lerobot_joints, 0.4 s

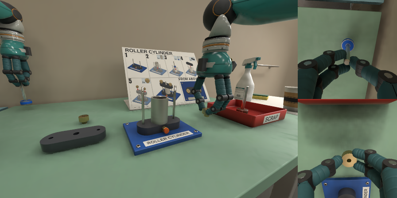R joints 103 63 -71 105 93 -89 -139, 498 -159 47, 1 1 -100, -91 -41 -1, 15, tips 0 -16 145, 12 16 146, -12 17 146. L joints 115 71 -96 39 -71 91 17, 610 507 111, -1 1 -100, 91 41 -1, 0, tips 0 10 145, 12 -10 146, -12 -2 144. Torso joints 409. Base. Head 1 13. Camera 193 2 141, 97 2 -22, 2 -100 0
{"right_j1.pos": 103.0, "right_j2.pos": 62.9, "right_j3.pos": -70.8, "right_j4.pos": 105.1, "right_j5.pos": 93.2, "right_j6.pos": -88.8, "right_j7.pos": -139.0, "right_grip.pos": 12, "right_thumb_x.pos": 0.0, "right_thumb_y.pos": -16.0, "right_thumb_z.pos": 144.6, "right_index_x.pos": 11.5, "right_index_y.pos": 15.9, "right_index_z.pos": 145.9, "right_middle_x.pos": -11.5, "right_middle_y.pos": 16.7, "right_middle_z.pos": 146.0, "left_j1.pos": 114.8, "left_j2.pos": 70.6, "left_j3.pos": -95.8, "left_j4.pos": 39.4, "left_j5.pos": -70.8, "left_j6.pos": 91.3, "left_j7.pos": 16.8, "left_grip.pos": 0, "left_thumb_x.pos": 0.0, "left_thumb_y.pos": 10.0, "left_thumb_z.pos": 144.8, "left_index_x.pos": 11.5, "left_index_y.pos": -9.5, "left_index_z.pos": 146.3, "left_middle_x.pos": -11.5, "left_middle_y.pos": -2.3, "left_middle_z.pos": 143.8, "t1.pos": 409.5, "forward.pos": 0.0, "left.pos": 0.0, "turn_left.pos": 0.0, "pan.pos": 1.4, "tilt.pos": 12.8}

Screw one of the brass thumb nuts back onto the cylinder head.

{"right_j1.pos": 103.5, "right_j2.pos": 63.0, "right_j3.pos": -70.4, "right_j4.pos": 105.1, "right_j5.pos": 93.7, "right_j6.pos": -89.4, "right_j7.pos": -139.0, "right_grip.pos": 0, "right_thumb_x.pos": 0.0, "right_thumb_y.pos": 2.1, "right_thumb_z.pos": 136.6, "right_index_x.pos": 11.5, "right_index_y.pos": 0.9, "right_index_z.pos": 140.0, "right_middle_x.pos": -11.5, "right_middle_y.pos": 1.7, "right_middle_z.pos": 140.0, "left_j1.pos": 114.8, "left_j2.pos": 70.6, "left_j3.pos": -95.8, "left_j4.pos": 39.5, "left_j5.pos": -70.8, "left_j6.pos": 91.3, "left_j7.pos": 16.9, "left_grip.pos": 0, "left_thumb_x.pos": 0.0, "left_thumb_y.pos": 5.4, "left_thumb_z.pos": 143.1, "left_index_x.pos": 11.5, "left_index_y.pos": -1.4, "left_index_z.pos": 143.0, "left_middle_x.pos": -11.5, "left_middle_y.pos": -1.9, "left_middle_z.pos": 143.6, "t1.pos": 409.5, "forward.pos": 0.0, "left.pos": 0.0, "turn_left.pos": 0.0, "pan.pos": 1.4, "tilt.pos": 12.8}
